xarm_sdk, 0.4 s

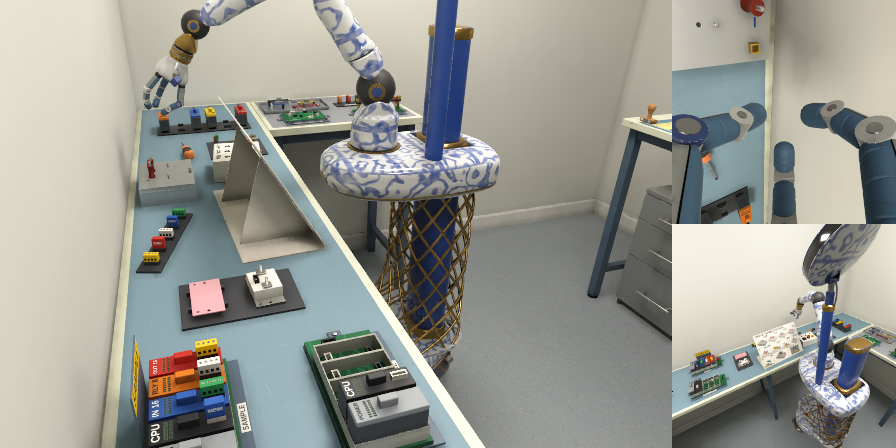R 658 -150 219, 51 -12 -85, 74 -43 51, 31, tips 0 -24 146, 20 12 146, -20 12 147. Base. Camera 620 1380 578, -27 -85 -45, -95 30 0
arm.set_servo_cartesian([658.2, -149.8, 219.0, 149.0, -7.4, 64.4])
arm.set_gripper_position(188)
arm.move_thumb(0.0, -24.2, 146.3)
arm.move_index(20.2, 11.8, 146.2)
arm.move_middle(-20.3, 12.0, 146.5)
base.move(0.0, 0.0, 0.0)

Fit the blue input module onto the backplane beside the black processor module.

arm.set_servo_cartesian([658.3, -149.9, 219.0, 149.0, -7.4, 64.4])
arm.set_gripper_position(191)
arm.move_thumb(0.0, -23.4, 146.3)
arm.move_index(20.5, 11.9, 146.3)
arm.move_middle(-20.7, 12.1, 146.6)
base.move(3.7, -95.2, 0.0)
